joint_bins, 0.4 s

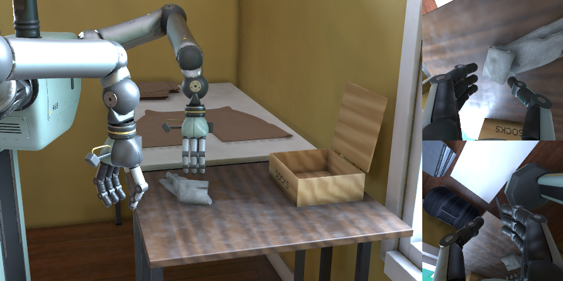R joints 136 60 -125 135 -80 21 5, 378 -289 174, -3 1 -100, -91 42 3, 31, tips 0 -25 145, 23 24 147, 0 24 146, -23 24 146. L joints 113 40 -118 120 -57 10 84, 469 119 101, 3 -24 -97, -8 97 -24, 54, tips 0 37 145, 23 -35 147, 0 -35 147, -23 -36 147. Torso joints 637. Base. Camera 722 -1385 677, -13 94 -31, 99 14 0

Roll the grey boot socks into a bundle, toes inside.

128 127 128 129 128 128 130 64 128 128 128 128 128 128 128 128 128 128 128 128 135 53 126 94 91 148 138 113 128 128 128 128 128 128 128 128 128 128 128 128 128 128 128 128
